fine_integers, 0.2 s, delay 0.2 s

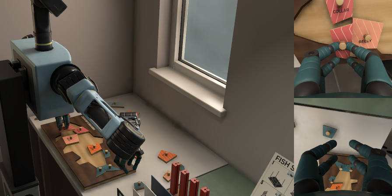R 275 -249 948, 0 0 -100, -99 -12 0, 23, tips 19 -20 131, 19 20 131, -19 20 131, -19 -20 131. L 194 277 897, 0 0 -100, -14 -99 0, 8, tips 18 11 131, 19 -13 130, -19 -14 132, -19 15 131. Base. Camera -352 -1300 1872, 50 74 -44, 84 -55 3
27453,-24923,94759,-23518,20754,1,2339,1877,-1970,13073,1857,1989,13101,-1857,1961,13108,-1857,-1994,13121,19387,27651,89689,31314,-2221,24,777,1844,1109,13050,1857,-1288,13042,-1857,-1438,13157,-1857,1529,13119,0,0,0

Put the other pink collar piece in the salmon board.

27461,-24932,94756,-23517,20754,2,2323,1878,-1966,13076,1857,1965,13093,-1857,1958,13114,-1857,-1986,13125,20117,27421,89492,31309,-2225,9,0,1855,348,12767,1857,-109,12574,-1857,70,12552,-1857,56,12526,-6,0,-1
